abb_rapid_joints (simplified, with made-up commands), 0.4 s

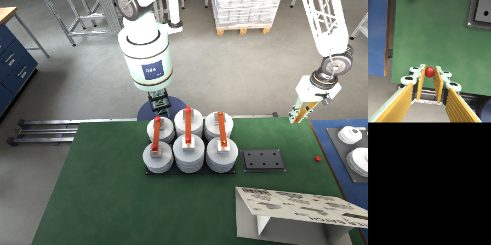R joints -40 59 83 0 38 60, 731 586 82, 2 1 -100, -34 -94 -1, 21. Torso joints 202. Base. Camera 1078 -78 852, -56 14 -82, 32 94 -6
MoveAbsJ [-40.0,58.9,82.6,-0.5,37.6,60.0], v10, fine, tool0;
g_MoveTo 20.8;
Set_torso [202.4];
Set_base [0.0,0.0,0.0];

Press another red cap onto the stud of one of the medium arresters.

MoveAbsJ [-35.3,52.9,89.2,-0.3,37.8,55.3], v300, fine, tool0;
g_MoveTo 0.4;
Set_base [0.0,0.1,0.0];
